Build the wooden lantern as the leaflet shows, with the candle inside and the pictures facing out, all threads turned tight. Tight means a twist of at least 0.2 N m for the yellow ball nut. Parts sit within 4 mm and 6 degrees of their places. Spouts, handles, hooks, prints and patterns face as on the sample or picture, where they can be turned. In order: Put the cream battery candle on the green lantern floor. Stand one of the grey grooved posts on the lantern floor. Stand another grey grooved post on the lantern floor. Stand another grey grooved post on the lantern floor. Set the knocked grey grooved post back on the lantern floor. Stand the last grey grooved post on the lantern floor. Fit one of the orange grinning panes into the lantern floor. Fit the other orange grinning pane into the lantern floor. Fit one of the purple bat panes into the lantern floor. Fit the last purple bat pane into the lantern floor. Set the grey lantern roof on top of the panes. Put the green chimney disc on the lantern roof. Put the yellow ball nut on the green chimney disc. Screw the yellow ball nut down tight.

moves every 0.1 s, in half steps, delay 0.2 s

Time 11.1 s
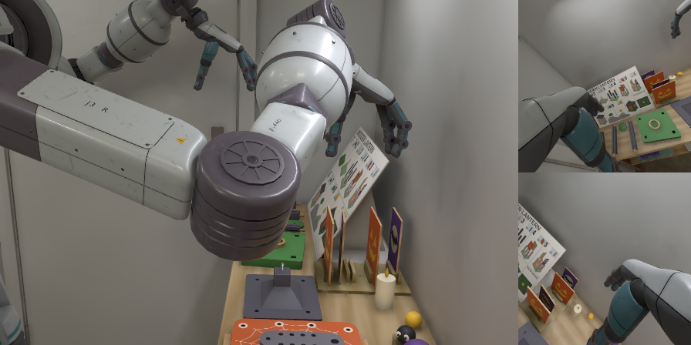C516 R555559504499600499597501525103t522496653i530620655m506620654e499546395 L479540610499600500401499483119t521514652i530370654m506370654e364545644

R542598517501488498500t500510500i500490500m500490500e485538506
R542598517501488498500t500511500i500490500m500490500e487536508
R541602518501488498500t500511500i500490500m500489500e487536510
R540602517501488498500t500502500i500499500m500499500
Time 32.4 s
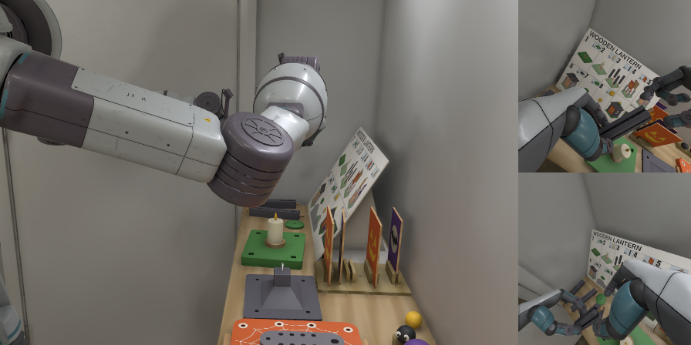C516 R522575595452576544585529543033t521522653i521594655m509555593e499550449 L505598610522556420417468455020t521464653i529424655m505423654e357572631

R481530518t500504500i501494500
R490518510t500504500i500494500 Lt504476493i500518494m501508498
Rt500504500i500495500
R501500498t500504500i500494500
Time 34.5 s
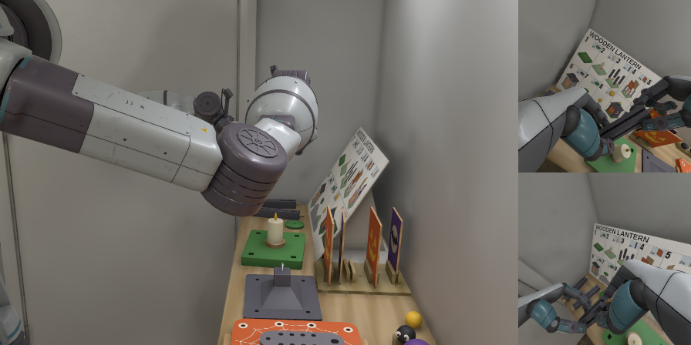C516 R518582599452576544585529543010t521535653i524576655m509554582e497554452 L505598610522556420417468455023t522466654i530423655m506422655e356572631

Rm500501498 L499496504t500502500i500497500m500497500
L494482525t500506499i500491499m500492499
R502500497500502497500 L488468546502498501500t500509500i500488499m500490499
R510504483495506494500 L484460558510492503500t500506500i500492500
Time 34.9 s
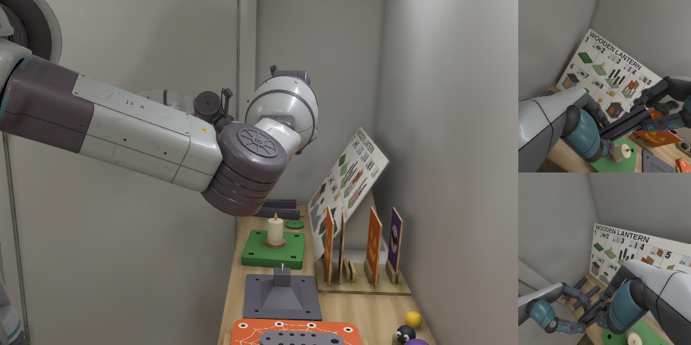C516 R518582599452576544585529543010t521535653i524575655m509555579e497554452 L505597611522556420417468455027t522467653i530420655m506420655e356572631

R522508464490512487500 L484462558520486507500t500502500
R534504445482518481500e520472467 L491478556526482509500
R538496433478520479500e522460467 L500500550529480512500
R537490428476522479500e521456468 L508524543530478513500
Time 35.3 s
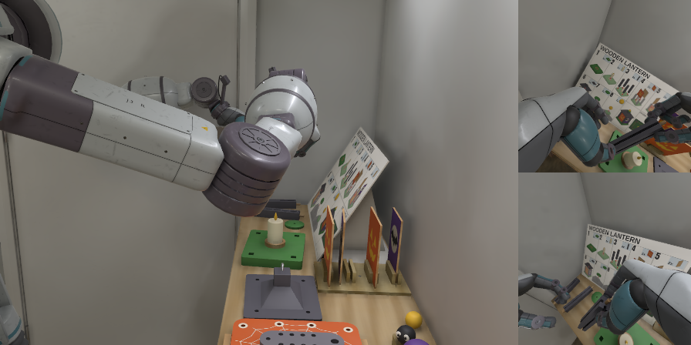C516 R521583594460581543590526536010t521535653i524575655m509555579e498554449 L502590624526564427422470446043t522474653i530411655m506411654e353564635

R532486427473522480500 L514538541529478514500
R525490426473522480500 L516548535528478516500
R516496425472522481500 L517552530528476516500
R504512425470522483500e511470488 L518554526528476519500
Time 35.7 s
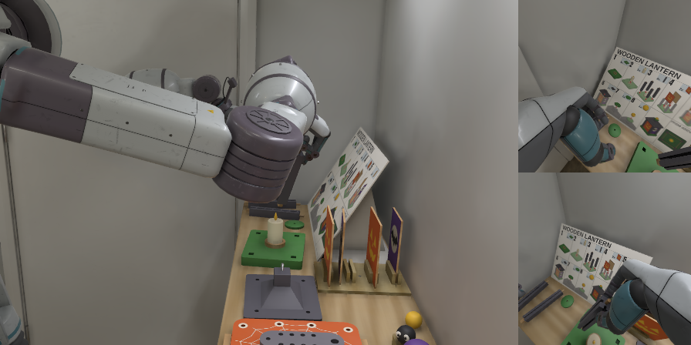C516 R530581578479592532597516517010t521535653i524575655m509555579e502545442 L504596634528580446434476429043t522474653i530411655m506411654e354555639

R490530433469522484500e507478500 L520556523528478519500
R482552451468522486500e499492522 L520558520527478520500
R476564472468522486500e493506542 L520562520526476522500
R478562489476516489500e491512546 L520562517525476524500
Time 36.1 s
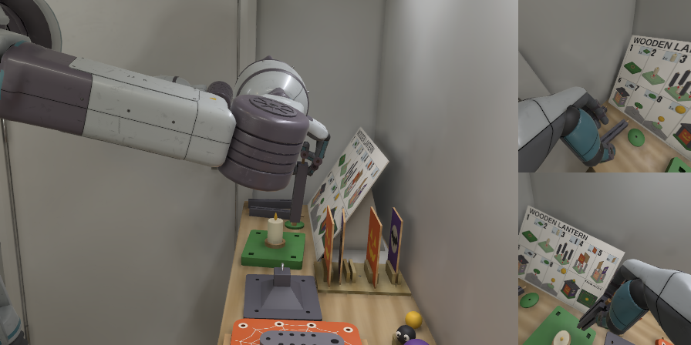C516 R530586562496599515600505499010t521535653i524575655m509555579e504540438 L507608641524592468449484415043t522474653i530411655m506411654e363556640

R486554499484510495500e491514536 L518566513525478524500
R494532501491504498500t503514496m500501500 L517564508524478525500
R497514498496502499500 L513564502522478524500
R498504499 L508554496517482520500
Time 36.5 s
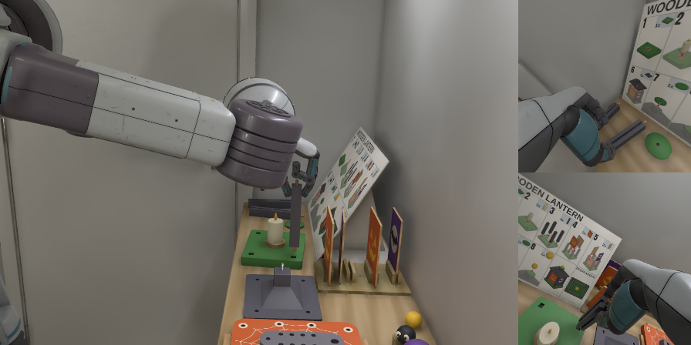C516 R527598560503600501599497488010t521535653i524575655m509555579e503542446 L510621646513598488467492406043t522474653i530411655m506411654e376567635

L504542495512488514500
L502526497507494508500
L501514498504498505500
hold
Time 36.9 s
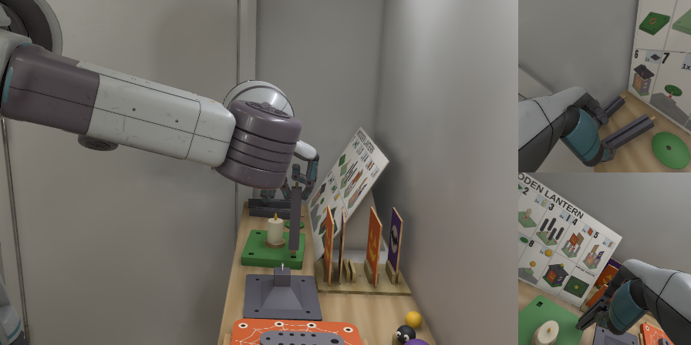C516 R527599559503600499599497488010t522535653i524576655m509556579e502543447 L511631646501600499478499402043t522474653i530411655m506411654e388575629

hold
hold
hold
hold
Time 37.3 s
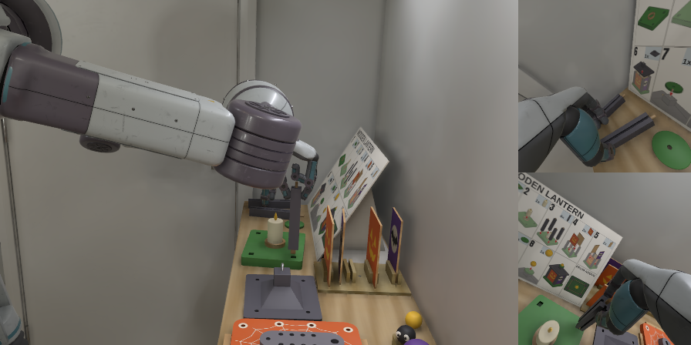C516 R527599559503600499599497488010t522535653i524576655m509556579e502543447 L511632646499600500479500402043t522474653i530411655m506411654e390576628

R499504494503500500500 L500520500
R500508490506500499500 L501540498
R500510493 L500550497
R501506498 L502542497
R500504500 L500526500
